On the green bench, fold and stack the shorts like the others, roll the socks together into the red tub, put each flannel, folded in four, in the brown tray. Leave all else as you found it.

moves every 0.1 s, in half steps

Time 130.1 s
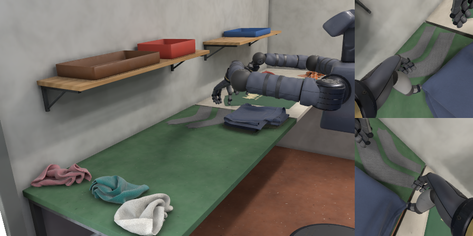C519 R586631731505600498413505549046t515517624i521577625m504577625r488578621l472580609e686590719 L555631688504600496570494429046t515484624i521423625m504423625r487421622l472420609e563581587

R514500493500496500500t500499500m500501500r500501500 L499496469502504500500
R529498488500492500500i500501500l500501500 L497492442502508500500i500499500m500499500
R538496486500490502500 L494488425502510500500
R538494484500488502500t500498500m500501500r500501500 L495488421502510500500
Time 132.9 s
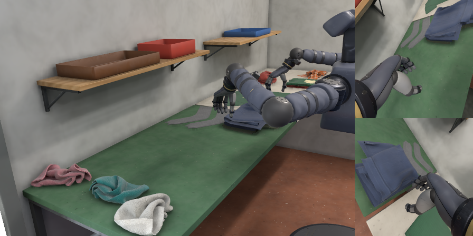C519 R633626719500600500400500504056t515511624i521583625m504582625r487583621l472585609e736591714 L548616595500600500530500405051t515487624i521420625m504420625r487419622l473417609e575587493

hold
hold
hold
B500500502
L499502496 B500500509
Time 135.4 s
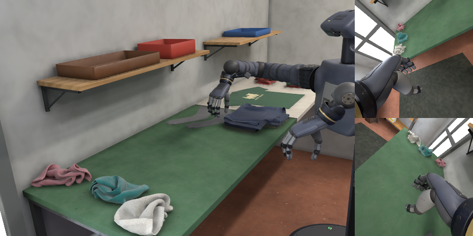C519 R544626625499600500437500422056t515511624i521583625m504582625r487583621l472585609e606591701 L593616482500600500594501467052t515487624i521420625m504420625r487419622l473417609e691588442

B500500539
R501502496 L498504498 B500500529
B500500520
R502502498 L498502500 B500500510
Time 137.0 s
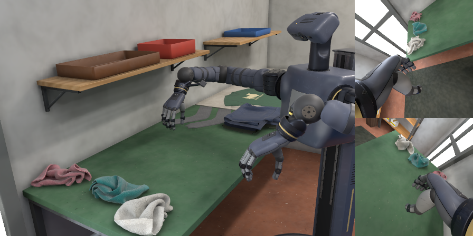C519 R491626591500600500445500417056t515511624i521583625m504582625r487583621l472585609e545592674 L553616454500600500597500477052t515487624i521420625m504420625r487419622l473417609e646586422

B534500498
B522500497
B508500499
B500500493
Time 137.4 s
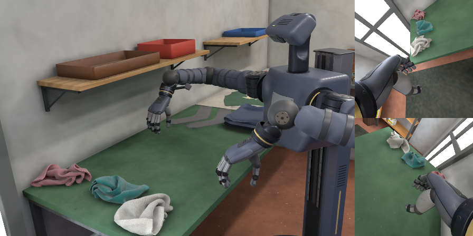C519 R479627588501600500444501417056t515511624i521583625m504582625r487583621l472585609e539591673 L539617451501600501597499476052t515487624i521420625m504420625r487419622l473417609e639587419

B498500481
R496502501 B499500467
L478512499 B500500454
R487510495 L485510495500502498500 B501500443
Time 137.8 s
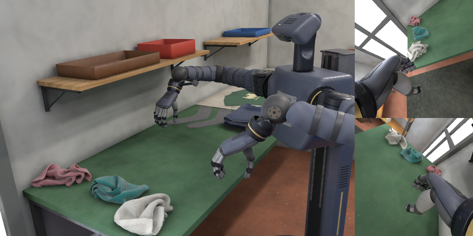C519 R485626602500600500437500422056t515511624i521583625m504582625r487583621l472585609e550592680 L533616460500600500595500467052t515487624i521420625m504420625r487419622l473417609e627587418

B500500435
R507496497500502502500 L505502495 B500500429
B500500425
L496500509 B500500423
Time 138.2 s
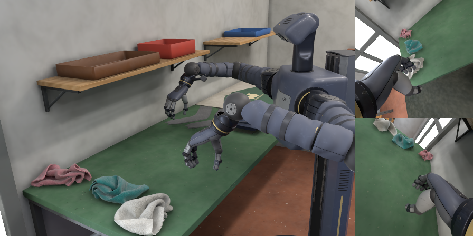C519 R497625629500600500422500437056t515511624i521583625m504582625r487583621l472585609e577591693 L514616480500600501585501448052t515487624i521420625m504420625r487419622l473417609e597587421

B500500424
B500500428
B500500435
B500500444
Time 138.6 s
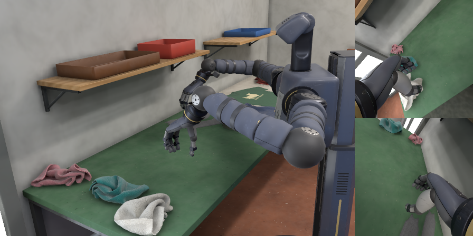C519 R514626655500600500410499455056t515511624i521583625m504582625r487583621l472585609e606591700 L500616505500600500572500431052t515487624i521420625m504420625r487419622l473417609e568587430

B500500455
L500504498 B500500467
R499502496 B500500480
L499504494
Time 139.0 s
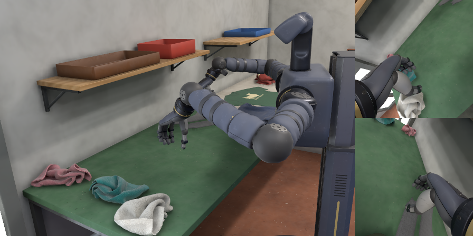C519 R524626666499600499406499465056t515511624i521583625m504582625r487583621l472585609e621591701 L495616518500600500565500424052t515487624i521420625m504420625r487419622l473417609e555587436

R497502495
R497502497
L500502498
L500502498
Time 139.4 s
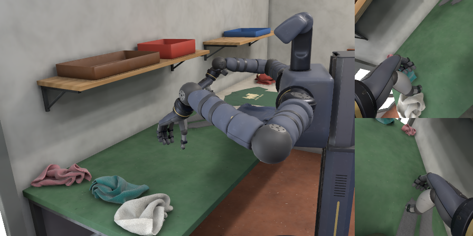C519 R525626665500600500406500465056t515511624i521583625m504582625r487583621l472585609e621592701 L495616519500600500565500424052t515487624i521420625m504420625r487419622l473417609e555587436

hold
hold
R488516510
R479530522t500502500i500499500r500499500l501499500
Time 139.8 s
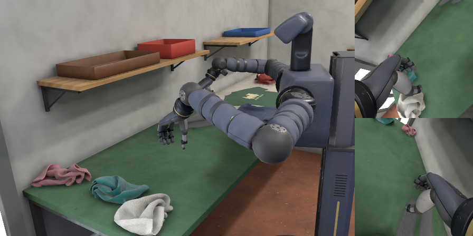C519 R524627666500600500406499465056t515511624i521583625m504582625r487583621l472585609e620592701 L495616518500600500565500424052t515487624i521420625m504420625r487419622l473417609e555587436

R472538526t500501500m500499500
R469540530m501500500r500498500l500498500
R466540531t500505500i500497500m500499500
R464540535t500502500i500498500m500498500r500498500l500498500
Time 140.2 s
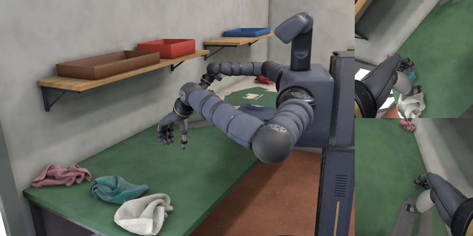C519 R517635673500600500406500465054t515513624i521581625m504582625r487581621l472583610e616594701 L495616518500600500565500424052t515487624i521420625m504420625r487419622l473417609e555587436

R459542538500500502500t500507500i500496500
R456542541t499500500i500499500m500498500
R452540541t500504500i500498500r500499500
R450538542t500498500i500500501m500498500l500499500
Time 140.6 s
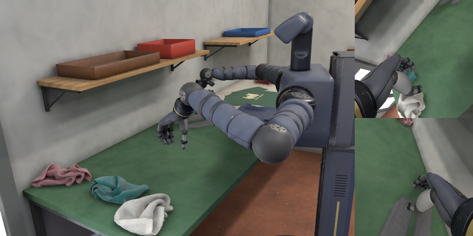C519 R509642680499600499406499465047t515517624i521579625m504580625r487580621l473582609e609597700 L495616518500600500565500424052t515487624i521420625m504420625r487419622l473417609e555587436

R449536544i500500501m500499500
R449532544i500500499m500499500r500499500
R450528540i500500499e450506487
R452526539i500500499m500499500l500499500
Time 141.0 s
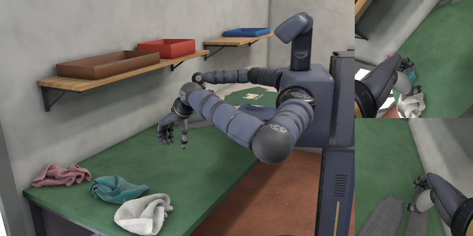C519 R497650691500600499406499465048t515515624i521578625m504579625r488579621l472581609e598601697 L495616518500600500565500424052t515487624i521420625m504420625r487419622l473417609e555587436

R455522537
R456520533t500501500r500499500
R458516532i500499500
R463514527
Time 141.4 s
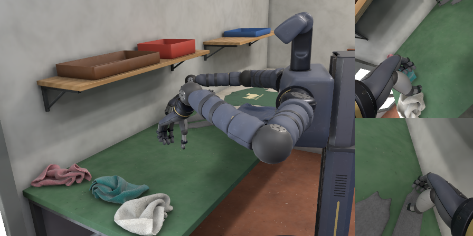C519 R488654698499600499406499465047t515516624i521578625m504578625r488579621l472580609e587603693 L495616518500600500565500424052t515487624i521420625m504420625r487419622l473417609e555587436

R478508516
hold
hold
R500502500
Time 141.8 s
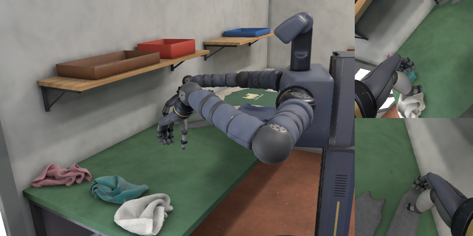C519 R485655700499600499406499465046t515516624i521577625m504578625r488578621l472580609e583604691 L495616518500600500565500424052t515487624i521420625m504420625r487419622l473417609e555587436

hold
hold
R502510500
R504516501
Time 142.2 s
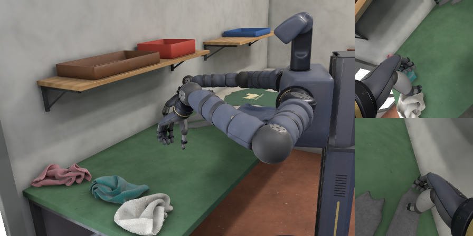C519 R485655700499600499406499465046t515516624i521577625m504578625r488578621l472580609e583604691 L495616518500600500565500424052t515487624i521420625m504420625r487419622l473417609e555587436

R505520503
R503518503
R502514502
hold
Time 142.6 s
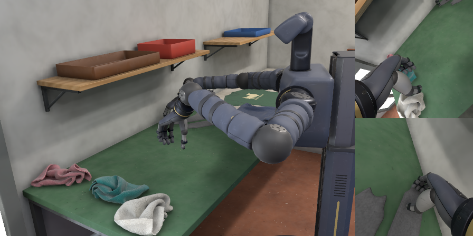C519 R486659701499600499406499465046t515516624i521577625m504578625r488578621l472580609e584606691 L495616518500600500565500424052t515487624i521420625m504420625r487419622l473417609e555587436

hold
hold
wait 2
R496502501
R495502503
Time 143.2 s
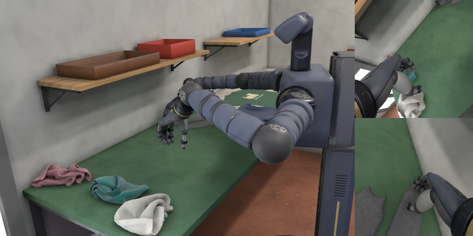C519 R486659701499600499406499465046t515516624i521577625m504578625r488578621l472580609e583606691 L495616518500600500565500424052t515487624i521420625m504420625r487419622l473417609e555587436

hold
hold
hold
R500506498
R500510500
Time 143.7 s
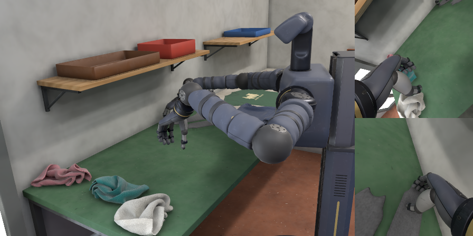C519 R486659702499600499406499465046t515516624i521577625m504578625r488578621l472580609e583606690 L495616518500600500565500424052t515487624i521420625m504420625r487419622l473417609e555587436

R500512500
R498512500
R498510498
R500512500
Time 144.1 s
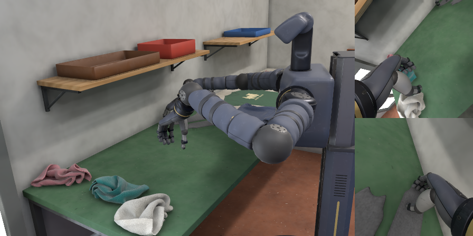C519 R486660702499600499406499465047t515516624i521577625m504578625r488578621l472580609e582606690 L495616518500600500565500424052t515487624i521420625m504420625r487419622l473417609e555587436

R500512500
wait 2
Rt500501501
Rt501507500i500497500m500498500r500494500l500494500
R502512500t502520497i500490499m500495499
R503512503t503535490i499482497m500490498
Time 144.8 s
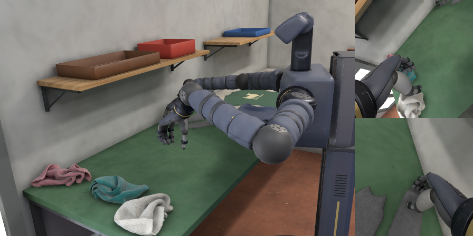C519 R486660702499600500406499465032t516525623i521571625m504575625r488573621l472575609e583606690 L495616518500600500565500424052t515487624i521420625m504420625r487419622l473417609e555587436

R503512503t505543483i499477494m500487497r500496500l500496500
R504508501t504532485i499481494m500487497r500494500l500494500
R506506501t501512495i500489497m500491499r500492500l500492500
R506508501t501506499i500490498r500493500l500493500
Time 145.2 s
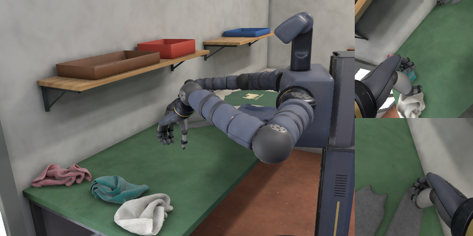C519 R487661702499600499406498465000t517548617i520563623m504563623r488566621l472568610e584607691 L495616518500600500565500424052t515487624i521420625m504420625r487419622l473417609e555587436

R506510501t500501501i500491498m500497500r500494500l500494500
R506512501t500501501i500491498m500497500r500495500l500495500
R505512503t499499502i500493499r500496500l500496500
R507512504t500506498i500490498m500496500r500497500l500497500
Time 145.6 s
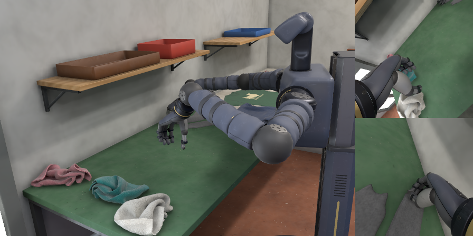C519 R487661702498600499406498465001t517545620i520561624m504561623r488560622l472562610e585607691 L495616518500600500565500424052t515487624i521420625m504420625r487419622l473417609e555587436

R507514504r500498500
R507514504t502519490i500484494m501493498r500498500l500498500
R507514504t502520490i500483494m501493498r500498500l500498500
R507514504t503525486i499479492m501491497r500498500
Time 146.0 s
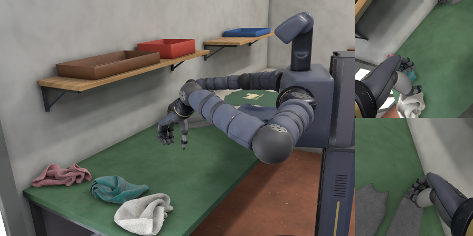C519 R488661703498600499406498465000t518547619i522560624m505558624r488558622l472560610e586607692 L495616518500600500565500424052t515487624i521420625m504420625r487419622l473417609e555587436

R507514504t503526484i498478491m500491496r500498500l500498500
R507514504t503527483i498476490m500490496r500497500l500497500
R507512504t504528483
R505512503
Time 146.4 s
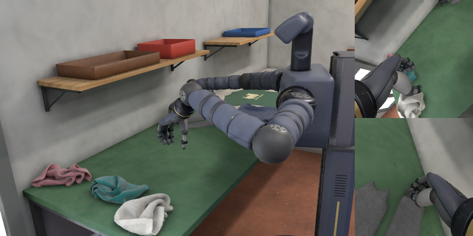C519 R489661703498600499406498465000t519549619i526559625m504556623r488555622l472557610e587607692 L495616518500600500565500424052t515487624i521420625m504420625r487419622l473417609e555587436

R504514501t503528483i495476490m501491496r500498500l501498500
Rm501490496r500498500
Rt502528482l500498500
R502514502i495475489m500490496r500498500
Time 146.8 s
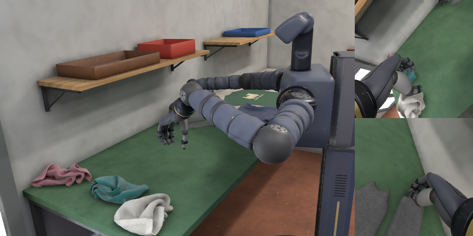C519 R490660703498600499406498465000t517549620i524559625m505555624r488553622l472555610e587607692 L495616518500600500565500424052t515487624i521420625m504420625r487419622l473417609e555587436

Rl500498500
Rt504529481m500489495
R502514502502500498500i497474488r500499500
hold
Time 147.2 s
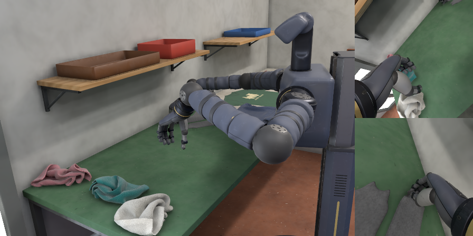C519 R490660703498600500406498465000t516549620i522559626m503555624r488551622l472553610e587607692 L495616518500600500565500424052t515487624i521420625m504420625r487419622l473417609e555587436

hold
hold
R502512500
R504498501
R508480502
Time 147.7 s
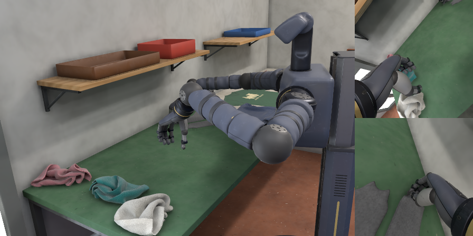C519 R490660703498600500406498465000t517549620i523559626m503555624r488551622l473553610e588606693 L495616518500600500565500424052t515487624i521420625m504420625r487419622l473417609e555587436

R510466500
R511460498t504530481m501489495
R515464499i496473488
R515468497r500499500l500499500
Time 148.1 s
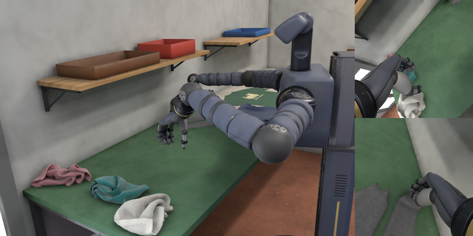C519 R493652703499600500406499465000t517549620i523559626m503555625r488551622l473553610e591603695 L495616518500600500565500424052t515487624i521420625m504420625r487419622l473417609e555587436

R517472498t505530480i496472487m502488494
R521476497t505531479r500498500l500498500
R528478496
R532480495
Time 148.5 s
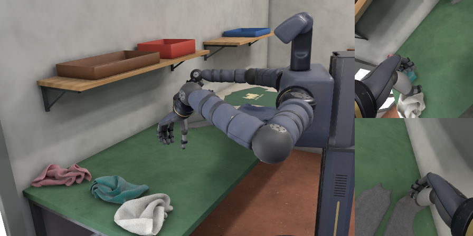C519 R497646703499600500406499465000t517549620i523559626m505555625r488549622l472551610e597601697 L495616518500600500565500424052t515487624i521420625m504420625r487419622l473417609e555587436

R536482494
R543486491
R549486491
R554484489
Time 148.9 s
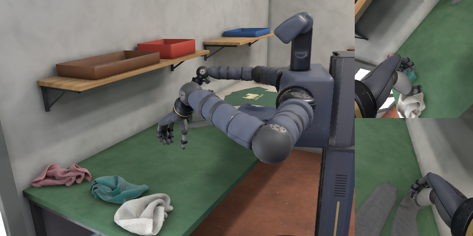C519 R506642701499600500406499465000t517549620i523559626m505555625r488549622l472551610e607599700 L495616518500600500565500424052t515487624i521420625m504420625r487419622l473417609e555587436

R556484490
R556484490
R557482490
R560482489
